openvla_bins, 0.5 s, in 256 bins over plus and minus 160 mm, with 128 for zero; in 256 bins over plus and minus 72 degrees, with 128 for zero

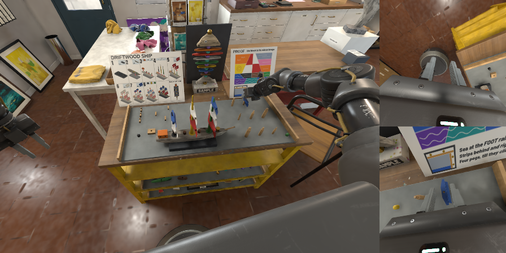R 345 -186 903, -9 1 100, 99 -9 9, 35. L -530 82 524, 11 70 70, 55 -64 54, 35. Base. Camera 1455, 0 -64 -76

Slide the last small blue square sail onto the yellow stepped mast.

128 135 136 128 128 128 82 128 128 128 128 128 128 81 128 128 128
